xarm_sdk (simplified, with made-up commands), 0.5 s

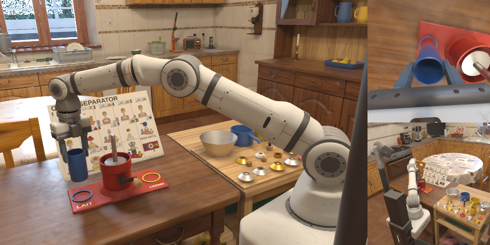R 656 418 166, -1 0 -100, 7 -100 0, 55. Base. Camera -256 676 582, 75 -57 -33, -61 -79 -3
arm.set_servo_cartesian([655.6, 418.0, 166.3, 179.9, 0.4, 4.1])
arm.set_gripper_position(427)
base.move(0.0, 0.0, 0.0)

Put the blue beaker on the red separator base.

arm.set_servo_cartesian([656.0, 418.3, 126.6, 180.0, 0.2, 4.1])
arm.set_gripper_position(383)
